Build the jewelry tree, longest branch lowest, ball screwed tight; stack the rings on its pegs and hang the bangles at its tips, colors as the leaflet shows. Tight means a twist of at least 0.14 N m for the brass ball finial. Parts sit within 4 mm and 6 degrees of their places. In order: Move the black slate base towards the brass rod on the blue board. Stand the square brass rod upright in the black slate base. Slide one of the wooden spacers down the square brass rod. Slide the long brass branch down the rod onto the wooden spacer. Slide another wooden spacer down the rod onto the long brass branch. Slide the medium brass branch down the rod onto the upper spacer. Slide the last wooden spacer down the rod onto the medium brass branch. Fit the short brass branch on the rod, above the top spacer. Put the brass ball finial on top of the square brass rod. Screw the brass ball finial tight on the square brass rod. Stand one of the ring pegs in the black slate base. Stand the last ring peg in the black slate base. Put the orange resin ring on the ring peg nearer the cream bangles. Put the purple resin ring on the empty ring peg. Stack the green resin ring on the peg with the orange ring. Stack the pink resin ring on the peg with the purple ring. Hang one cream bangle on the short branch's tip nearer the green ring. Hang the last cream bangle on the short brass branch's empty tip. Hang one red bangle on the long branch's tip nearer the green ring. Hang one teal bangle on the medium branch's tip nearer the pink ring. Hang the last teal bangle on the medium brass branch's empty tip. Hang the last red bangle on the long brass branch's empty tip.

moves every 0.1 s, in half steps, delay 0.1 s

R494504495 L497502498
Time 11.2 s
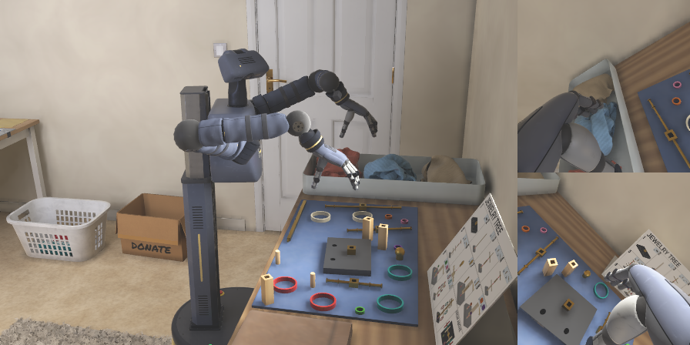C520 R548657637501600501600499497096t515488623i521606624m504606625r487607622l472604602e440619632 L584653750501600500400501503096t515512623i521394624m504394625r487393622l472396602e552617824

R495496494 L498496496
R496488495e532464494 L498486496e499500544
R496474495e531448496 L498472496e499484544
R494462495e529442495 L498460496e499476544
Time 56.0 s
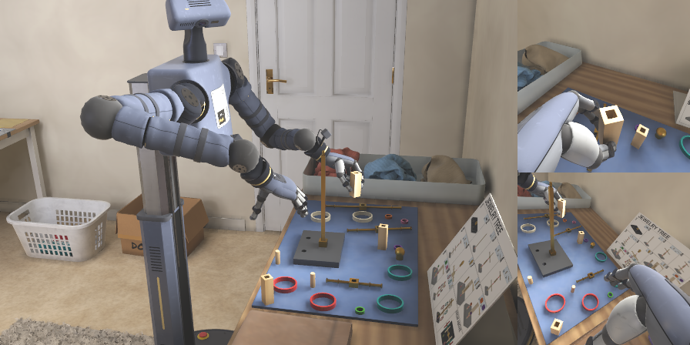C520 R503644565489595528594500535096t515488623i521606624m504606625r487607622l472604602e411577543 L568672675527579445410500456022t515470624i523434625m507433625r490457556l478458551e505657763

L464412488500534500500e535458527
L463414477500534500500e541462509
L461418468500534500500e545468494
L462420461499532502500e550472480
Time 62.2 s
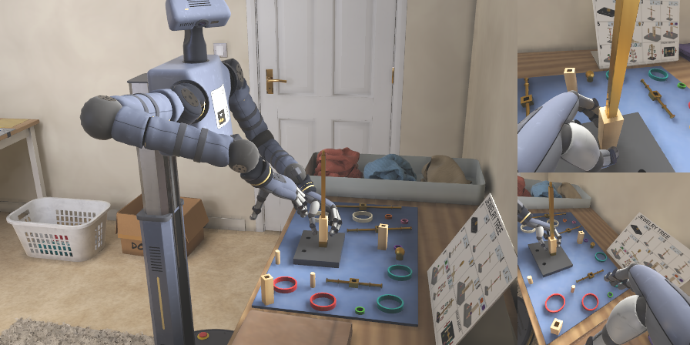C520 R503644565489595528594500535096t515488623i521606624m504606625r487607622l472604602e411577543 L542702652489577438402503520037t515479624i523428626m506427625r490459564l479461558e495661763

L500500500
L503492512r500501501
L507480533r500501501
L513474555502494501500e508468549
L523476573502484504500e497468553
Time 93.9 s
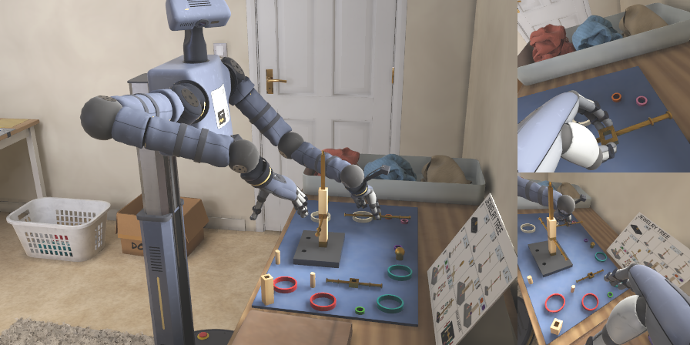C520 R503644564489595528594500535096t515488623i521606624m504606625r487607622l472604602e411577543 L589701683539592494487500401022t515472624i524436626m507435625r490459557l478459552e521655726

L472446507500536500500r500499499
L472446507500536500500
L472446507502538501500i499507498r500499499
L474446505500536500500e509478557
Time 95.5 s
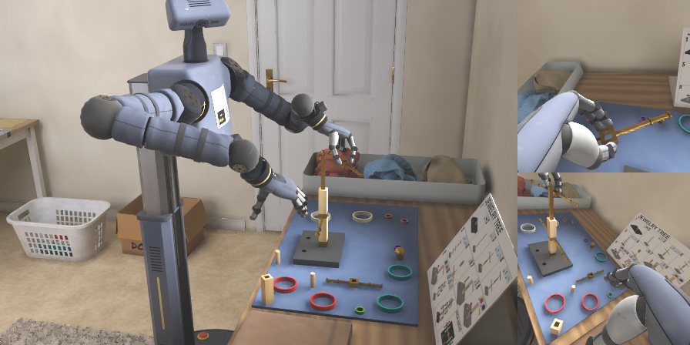C520 R503644565489595528594500535096t515488623i521606624m504606625r487607622l472604602e411576543 L560650673512592463405500469022t515472624i524436626m506435625r490457556l478458551e528640756

L462446454499536502500e531476466
L461446453500536500500
L461444453500536500500e535464461
L462448454500534500500e539448469
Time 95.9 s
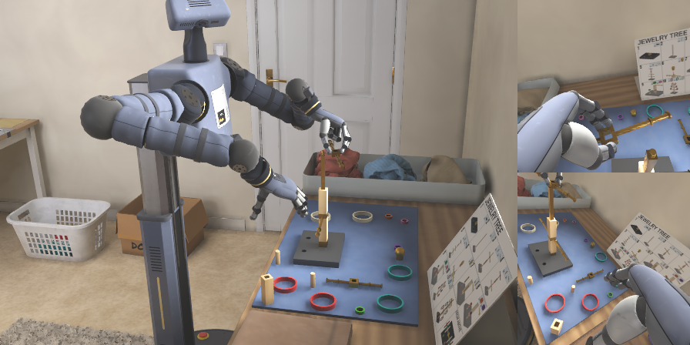C520 R503644565489595528594500535096t515488623i521606624m504606625r487607622l472604602e411577543 L551637663502592461400500496022t515472624i524436626m506435625r490457556l478458551e534636749

L466456459499532502500e532452474
L473472467499526502500e524460481
L481496478498516499500e514472495
L490512490500508500500e506486505
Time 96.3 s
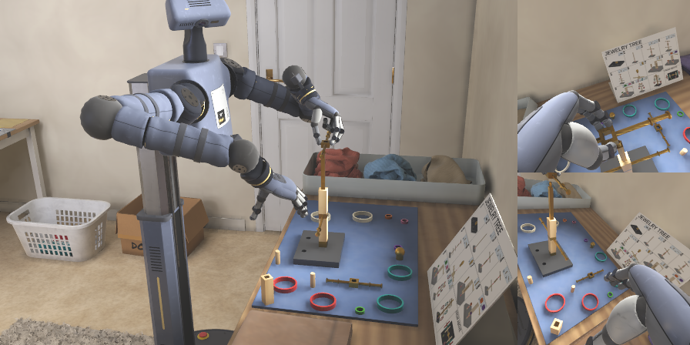C520 R503644565489595528594500535096t515488623i521606624m504606625r487607622l472604602e411577543 L543627653492592462402500519022t515472624i524436626m506435625r490457556l478458551e540627744

L497510498499504502500e502494504
L500504500e502496501
hold
Lt501488497i499508498m500504499
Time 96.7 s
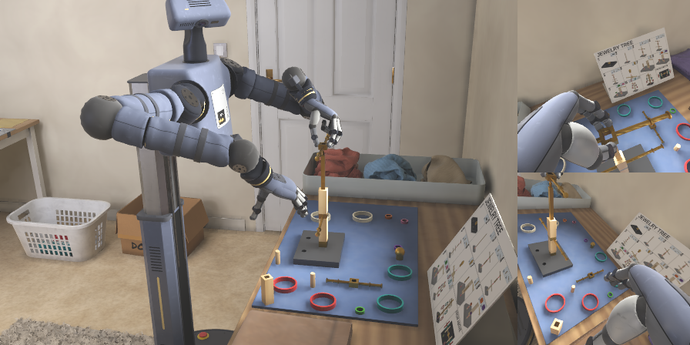C520 R503644565489595528594500535096t515488623i521606624m504606625r487607622l472604602e411577543 L542629652491592462403500523022t515472624i524436626m506435625r490457556l478458551e541625745

L500506500
L498516499499496502500
L498524499498494503500
L498524499498496503500
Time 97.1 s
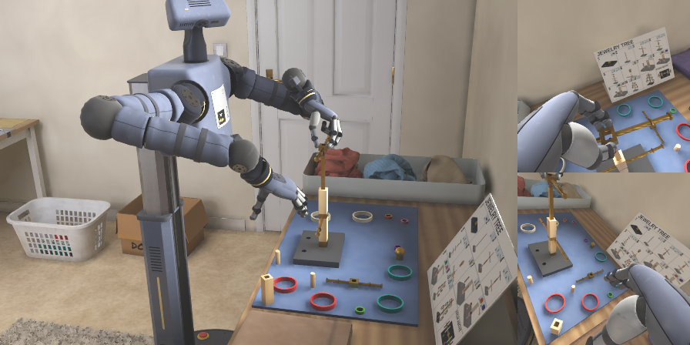C520 R503644565489595528594500535096t515488623i521606624m504606625r487607622l472604602e411577543 L542630652491592461403499522022t514472624i524436626m506435625r490457556l478458551e540626745

L500522500499496502500
L500520500
L500516500
hold
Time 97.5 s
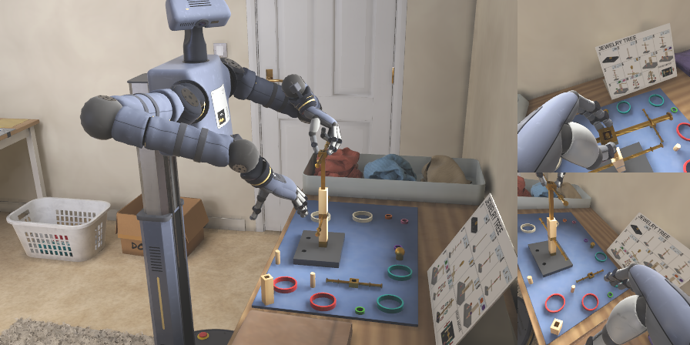C520 R503644565489595528594500535096t515488623i521606624m504606625r487607622l472604602e411577543 L542635651490591460402498520022t514472624i524436626m506435625r490457556l478458551e539629746

hold
L500524500
L500546500
L500562503
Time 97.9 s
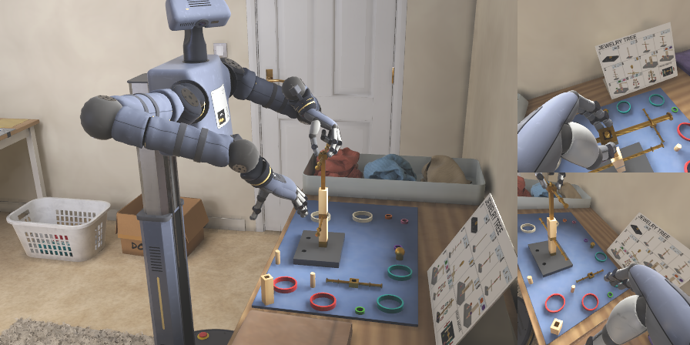C520 R503644565489595528594500535096t515488623i521606624m504606625r487607622l472604602e411577543 L542638651490591460402498519022t514472624i524436626m506435625r490457556l478458551e538631746

L500570503
L502570501t503488497e479522521
L502564501e481516521
L500552503
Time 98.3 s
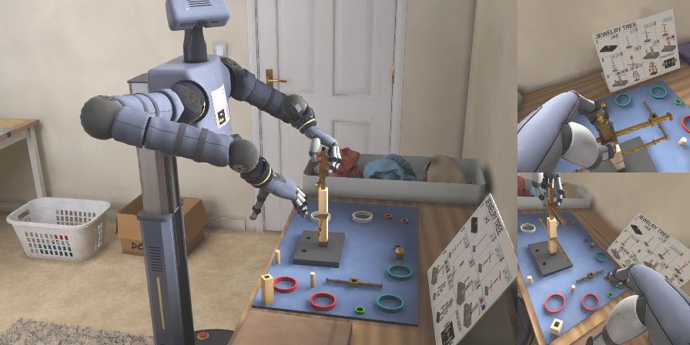C520 R503644565489595528594500535096t515488623i521606624m504606625r487607622l472604602e411576543 L542652652490591460402498520022t514472624i524436626m506435625r490457556l478458551e532637751

L499538502
L500526500
L500518500
L500510500
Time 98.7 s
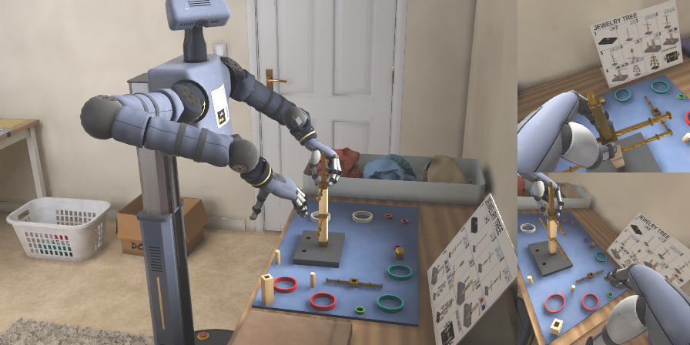C520 R503644565489595528594500535096t515488623i521606624m504606625r487607622l472604602e411576543 L542660652490591460402498520022t515472624i524436626m506435625r490457556l478458551e529640754

hold
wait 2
Ri501500500r500492501l500499501
Ri502500500m501500500r500462496l502480507 L499506502
Ri502500500m502500500r502437471l505448498
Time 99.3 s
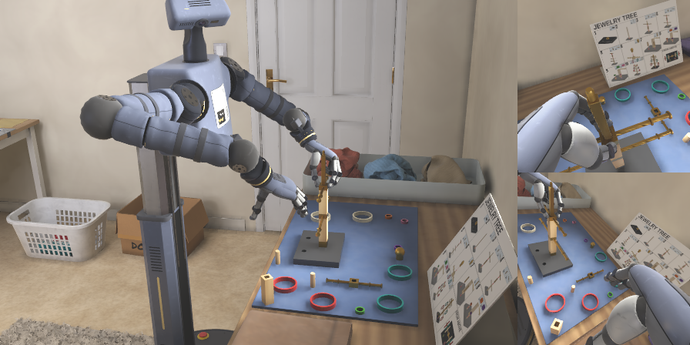C520 R503644565489595528594500535096t515488623i521606624m504606625r488605622l472604602e411576543 L542661652490591460402498519022t515472624i524436626m506435625r490457556l478458551e529641754

Rr502446450l507438471
Rr502474451l505459452
Rr501495473
Rl500500485
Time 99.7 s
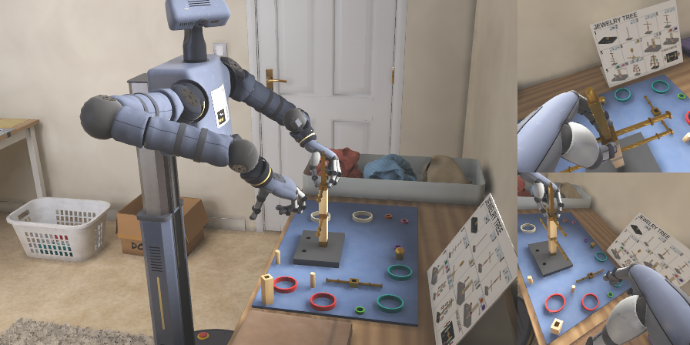C520 R503644565489595528594500535096t515488623i523606624m506606625r490540576l479539578e411576543 L542661652491591460402498519022t515472624i524436626m506435625r490457556l478458551e528641754

Rr500500498l501500498
R499514502502500501500t500508501i501489501m500492500r500501498l501500497 Lt501494499i499504499m500502500
R499536504506498502500t500512501i501485501m500488500 L500504500t501500500i500501500m500501500
R498560509510496503500t500512501i500487500m500488500r500500499 Lt500502500i500498500m500498500
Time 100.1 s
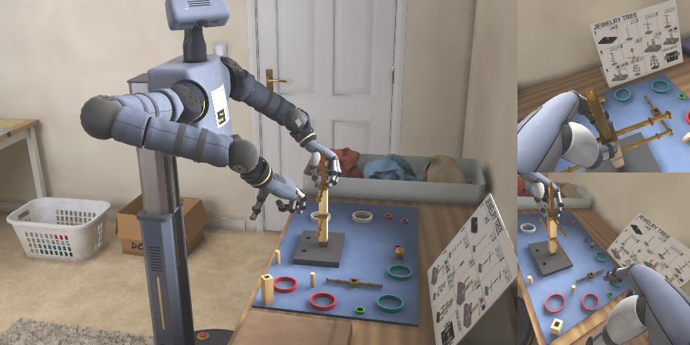C520 R503644565489595528594500535096t515488623i523605624m506606625r490540567l479539563e412577543 L542661652491591460402498519022t515472624i524436626m506435625r490457556l478458551e528641754

R497580510514496505500t500512500i500489500m500488500 Lt500503500i500497500m500497500
R496592512515496506500t500513500i500488500m500488500 L500502500t500503500i500496500m500496500
R495598514517496508500t500513500i500487500m500488500 L500500500t500506500i500492500m500494500r500501502l500501501
R495598514517496508500t500512500i500490500m500488500 L503490510t500504500r500503503l500500503
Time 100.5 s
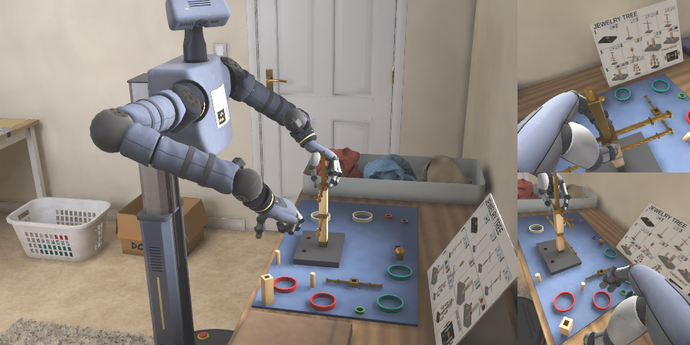C520 R502661567485592537593500538065t515506624i524585625m506588625r490540566l479539560e417585540 L542662652490591460402498519028t515475625i524433626m506432625r490457556l478458551e528641754

R492596514515496506500t500509500i500495500m500494500 L508474529i500496500r500502506l500501504
R492596514515496506500t500503500i500497500m500495500 L523464550500502500500r500501504l501503504
R494594515515496506500t500502500i500499500m500496500 L540462566503506500500l501502505
R496586515514498505500t500502500i500497500 L557466573506508499500r500500502e499440574
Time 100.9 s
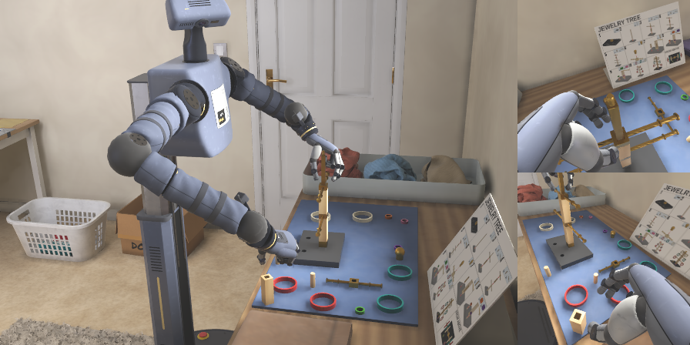C520 R501682571478585548591500541044t515518624i524575625m506578625r490540566l479539560e426598538 L544656658490591460402498520037t515479625i524427626m506427625r490460561l478460555e529637760

R495576514511498506500t501513498i499493499m500493498r500501498l500500498 L569472575507508498500r500500502e493438572
R494560511508498503500t500504500i500498500m500498500r500501500l500500499 L574476574508508496500r500500502l500500502e487446563
R496544509t500498500i500503500m501501500r500500501l500500501 L574478571506510495500r500500502e484448558
R497526508500500500500l500500501 L571480569505510496500r500500502
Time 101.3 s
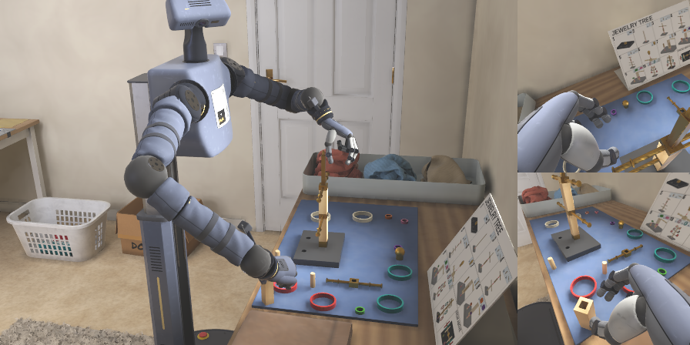C520 R499698574474579555590500543030t516526624i523570625m506571624r490541565l479539558e432611539 L559649674490593466403499526038t515479625i524427626m506427625r490460564l479461559e526625775

R498512503i500503500 L564482564507508498500r500500502
Rm500501500 L553486553505506496500
L539490537504506498500
L525496524
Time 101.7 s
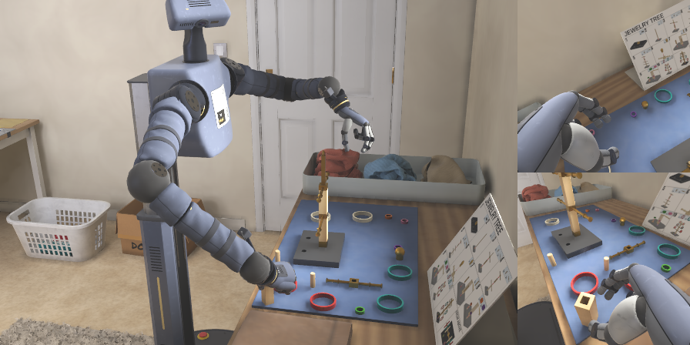C520 R499701575474579555590500543040t515519624i524575625m507574625r490540566l479539560e433613540 L573645688490595471405500532038t515479625i524427626m506427625r490460566l478461560e523617784

L511498508501500498500
L502502501
hold
hold
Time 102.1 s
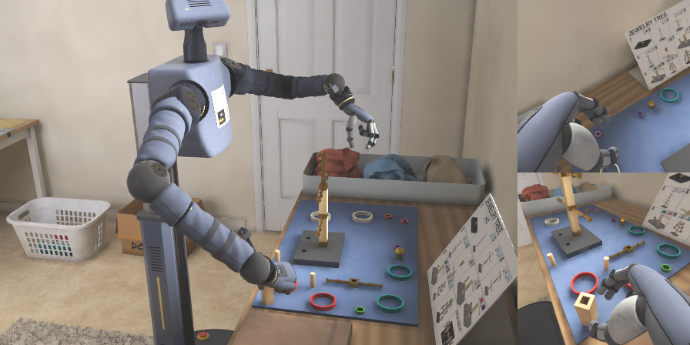C520 R499701575474579555590500543040t515519624i524575625m507574625r490540566l479539560e433613540 L576644691490595472406500533038t515479625i524427626m506427625r490460566l478461560e523616784

hold
R497516508
R494532515502498501500
R491540518
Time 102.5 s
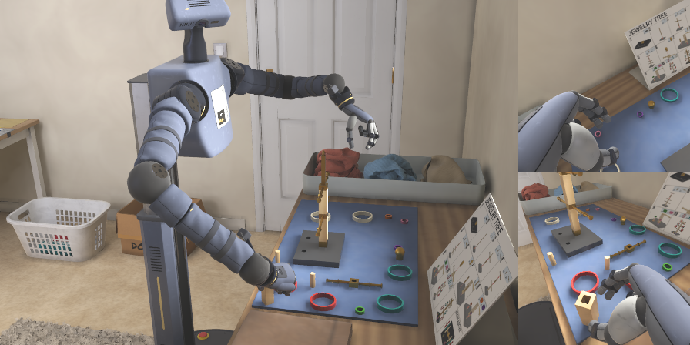C520 R498703576474579555590500543040t515519624i524575625m507574625r490540566l479539560e433614540 L576644691490596472406500533038t515479625i524427626m506427625r490460566l478461560e523616785

R491542518
R492536517
R493528512
R497516508
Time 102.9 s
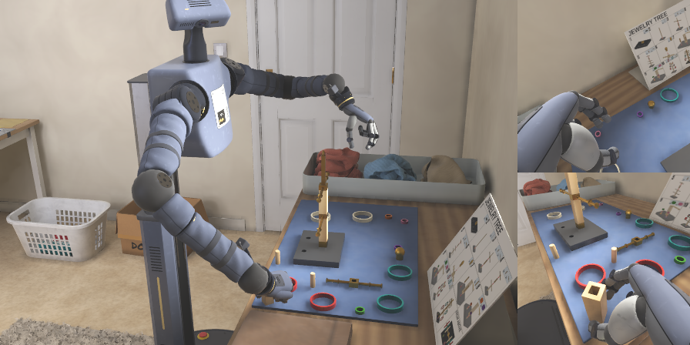C520 R497711579473579556590500544040t515519624i524575625m507574625r490540566l479539560e434619541 L576644691490596472406500533038t515479625i524427626m506427625r490460566l478461560e523616785

hold
hold
Rt500504500i500496500m500496500
Rt500505500m500495500
Ri500496500
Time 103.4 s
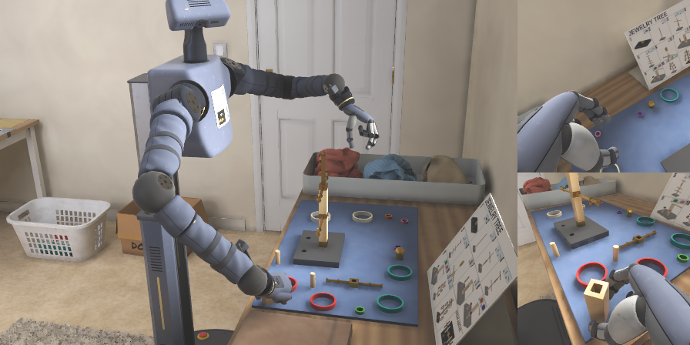C520 R496712580473579556590500543037t515521624i524573625m507573625r490540566l479539560e434620542 L576644691490596472406500533038t515479625i524427626m506427625r490460566l478461560e523616784

Rt500504500i500496500m500495500
Rt500503500i500496500m500495500
Rt500503500i500496500m500495500
Rt500504500i500496500m500495500
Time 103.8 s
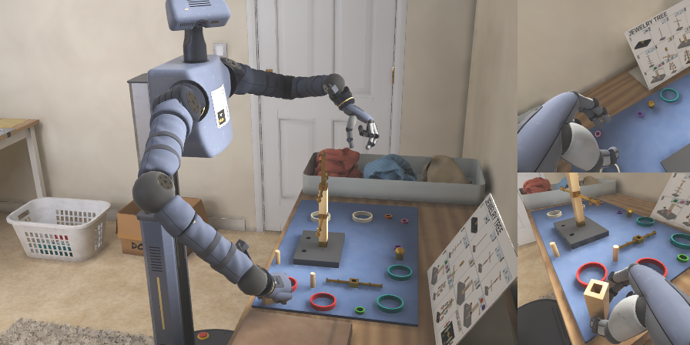C520 R496712580473579556590500543027t515525624i524568625m507567625r490540566l479539560e434620542 L576644691490596472406500533038t515479625i524427626m506427625r490460566l478461560e523616784

Ri500496500m500498500
Rt500499500i500495500m500501500
Rt500503499i500499499m500498499r500500499
Rt500508498i500498499m500495498r500500498l500500498
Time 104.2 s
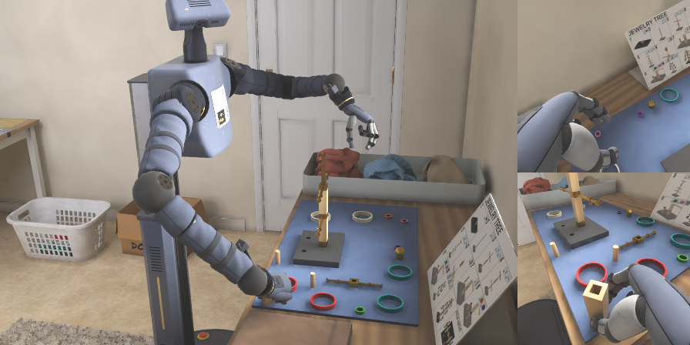C520 R496712580473579556590500543024t515525625i524564626m507565625r490540566l479539560e434620542 L576644691490596472406500533038t515479625i524427626m506427625r490460566l478461560e523616785

Rt501514497i499497499m499494498r500500497l501500497
Rt501512497i499496499r500500497
Ri499495498r500500497l501501497
Rm500494498r500500497
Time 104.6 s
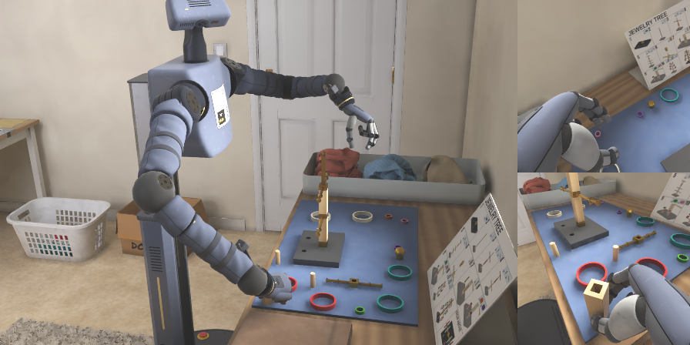C520 R496712580473579556590500543022t516528624i523565625m506564625r490540563l479539557e434620542 L576644691490596472406500533038t515479625i524427626m506427625r490460566l478461560e523616785

Rr500500497l501501498
Rr500500497l500500498
R500498500
R500476503i500495499r500501497l500500498
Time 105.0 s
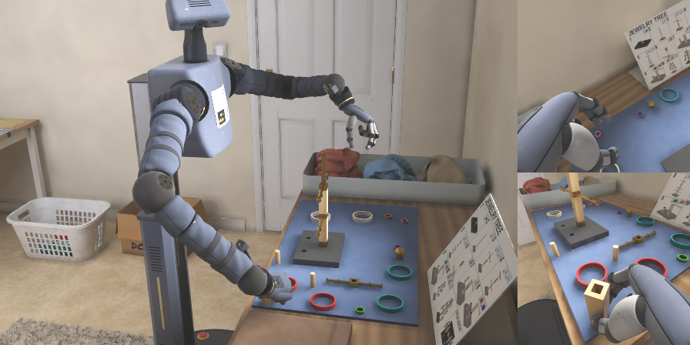C520 R496712580473579556590500543022t516528624i523565625m506564625r490540560l479540554e434620542 L576644691490596472406500533038t515479625i524427626m506427625r490460566l478461560e523616785

R505450506500498500500
R516428522500492500500
R527416541500486500500i499495499r500501499l500501499
R536414552500482500500
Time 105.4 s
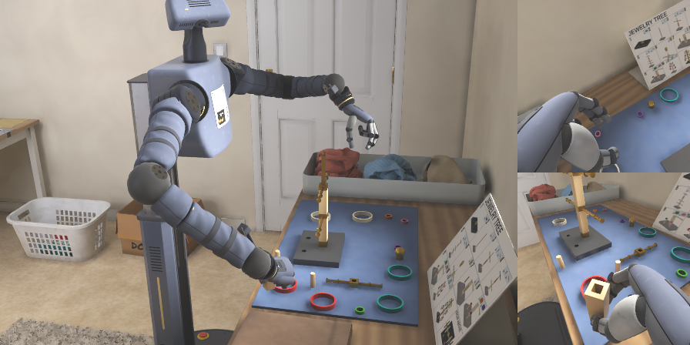C520 R499699584471579554588500547022t516528624i524565625m506564625r490541557l479540552e433614540 L576644691490596472406500533038t515479625i524427626m506427625r490460566l478461560e523616784

R538418556500480500500e522480494
R539420557500478500500r499501499l500501499
R539420557502478501500
R540420560502480501500
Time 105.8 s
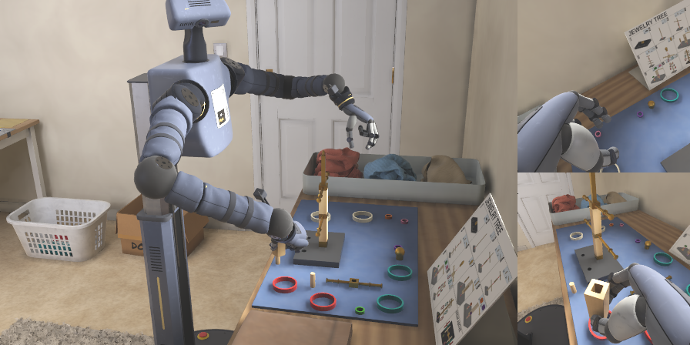C520 R507680596463579549580500560022t516528624i524565625m506564625r490542556l478542551e437610539 L576644691490596472406500533038t515479625i524427626m506427625r490460566l478461560e523616784

R541420561500480500500
R540422563500478500500
R542422564503476500500
R543424565502476501500e582504514
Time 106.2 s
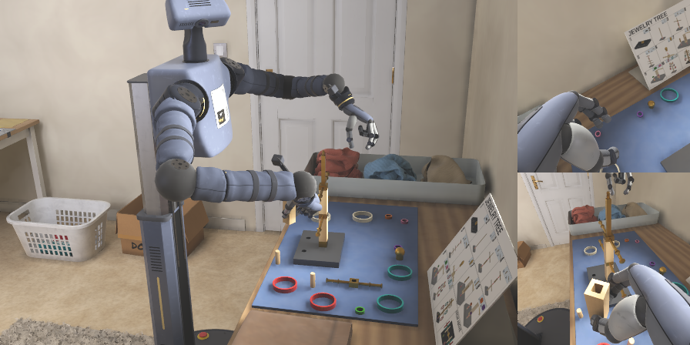C520 R515662609455579542569500573022t516528624i524565625m506564625r490542556l478542551e448613540 L576644691490596472406500533038t515479625i524427626m506427625r490460566l478461560e523616784

R543426565500478500500e590498520
R545430567500478500500e597494528
R545432569500476500500
R546432572500474500500
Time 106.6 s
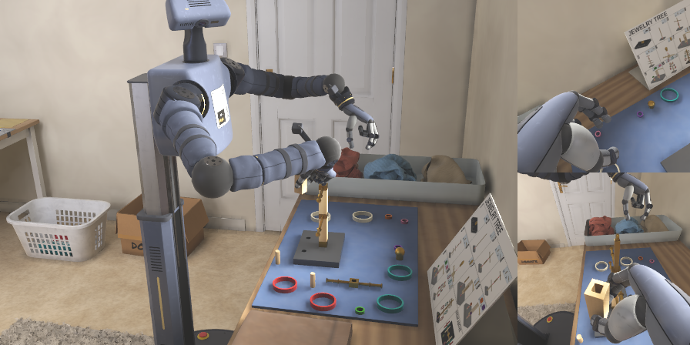C520 R525646624448579533555501584022t516528624i524565625m506564625r490542556l478542551e468613545 L576644691490596472406500533038t515479625i524427626m506427625r490460566l478461560e523616784

R549434575503474500500
R549438575501474498500
R547440573500474500500
R542448567500478500500
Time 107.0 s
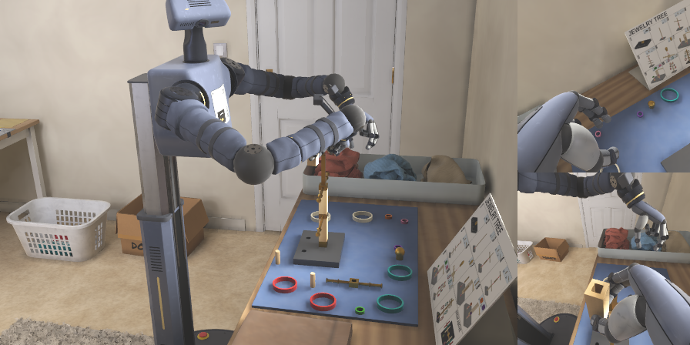C520 R534633638443579524539500592022t516528624i524565625m506564625r490542556l478542551e491611557 L576644691490596472406500533038t515479625i524427626m506427625r490460566l478461560e523616784

R535460559500480500500e568464566
R526486542500486500500e544476548
R515508524501492498500e524496531
R506512509
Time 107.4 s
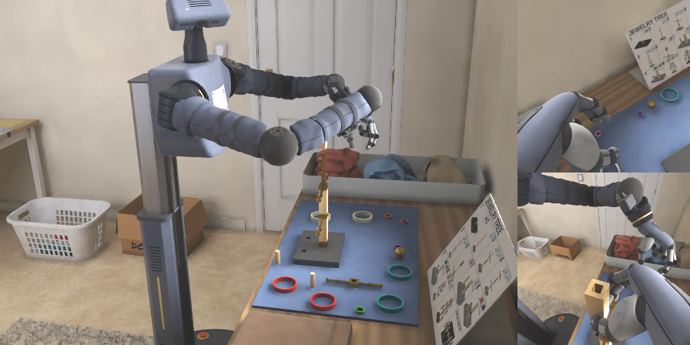C520 R542625651440578515524500597022t516528624i524565625m506564625r490542556l478542551e506606572 L576644691490595472406500533038t515479625i524427626m506427625r490460566l478461560e523616784

hold
R498502499500500500500
hold
R500504500
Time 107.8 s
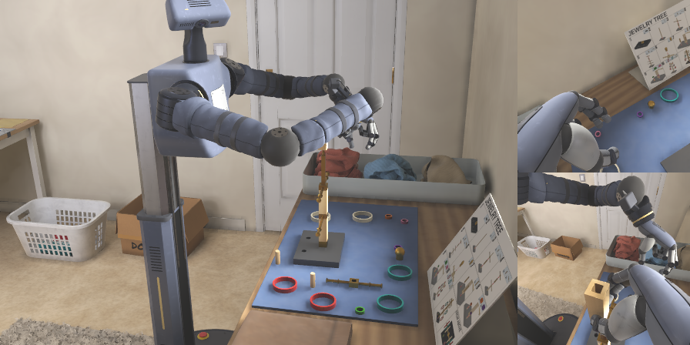C520 R542626651440579514523500597022t516528624i524565625m506564625r490542556l478542551e507607574 L576644691490596472406500533038t515479625i524427626m506427625r490460566l478461560e523616784

R501514498501496498500
R502524497500494497500
R500524497500496497500
R498522499501496498500t500510498r500501500
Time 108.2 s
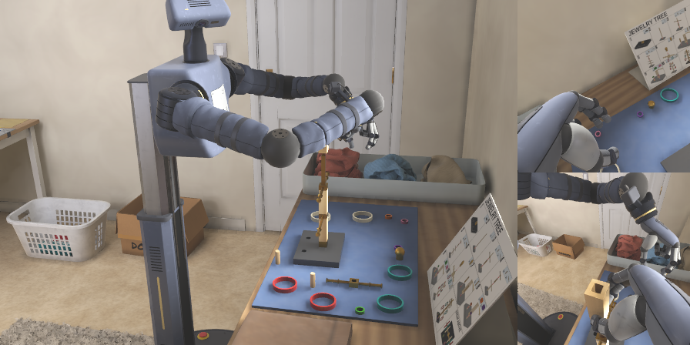C520 R543629651441579513520500598022t516528624i524565625m506564625r490542556l478542551e507608574 L576644691490596472406500533038t515479625i524427626m506427625r490460566l478461560e523616784

R500520500
R500518500
hold
hold
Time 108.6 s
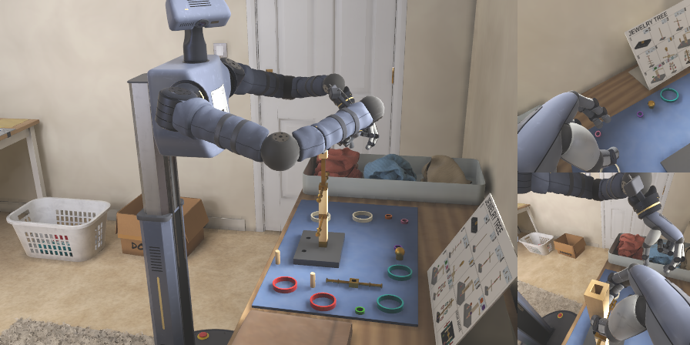C520 R543632651441580512519499598022t515528624i524565625m506564625r490543556l478542551e507610575 L576644691490596472406500533038t515479625i524427626m506427625r490460566l478461560e523616784

hold
R500526500
R500554500
R500572500
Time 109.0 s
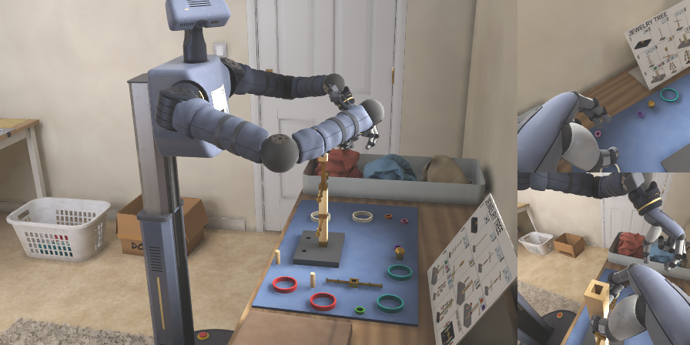C520 R543636651441580512519499598022t515528624i524565625m506564625r490543556l478542551e507611575 L576644691490596472406500533038t515479625i524427626m506427625r490460566l478461560e523616784

R502574501e493522502 L500502500
R500566503e495518504
R499550502
R499534502
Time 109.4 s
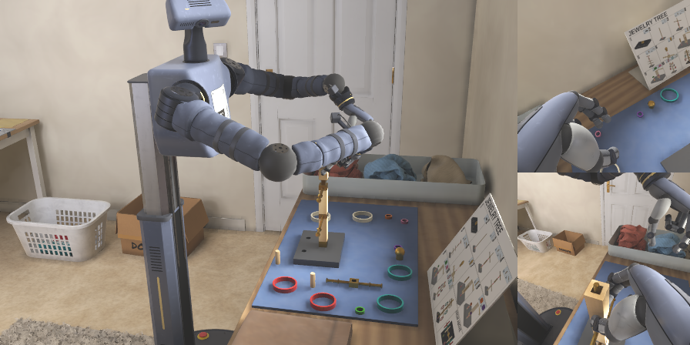C520 R543651651440579512519499598022t515528624i524565625m506564625r490543556l478542551e505617576 L576644691490596472406500533038t515479625i524427626m506427625r490460566l478461560e523616785

R500522500
hold
hold
R498506499t500508498i499496499m500495498
Rt500503500i500499500m500498500
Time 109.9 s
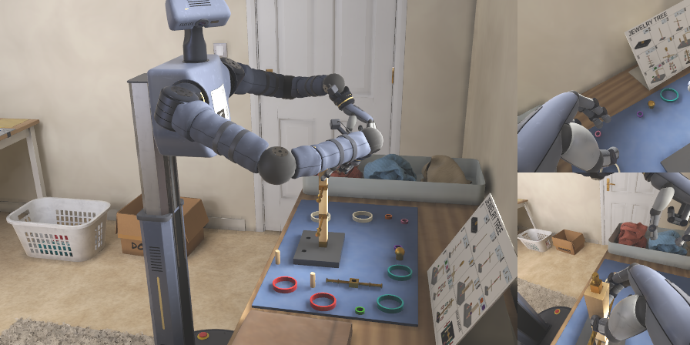C520 R543654651441580512519499598022t516528624i524565625m506564625r490543556l478542551e505620576 L576644691490596472406500533038t515479625i524427626m506427625r490460566l478461560e523616785

R500504500t500499500i500501500m500501500
Rt500498500i500502500m500502500
Rt500497500i500504500m500504500
Rt500496500i500505500m500505500
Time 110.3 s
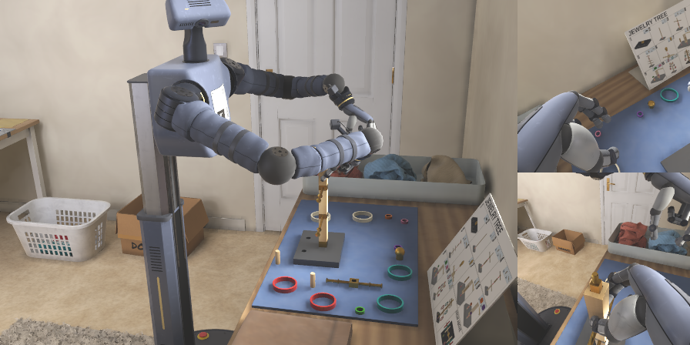C520 R543654651441580512519499598024t516526625i524566625m506565625r490543556l478542551e505620576 L576644691490596472406500533038t515479625i524427626m506427625r490460566l478461560e523616785

Rt500495500i500505500m500506500r500498503l500498504
Rm500505500r500497504l500499503
Ri500502500r500498507l501498506
Rt499500500l501500503
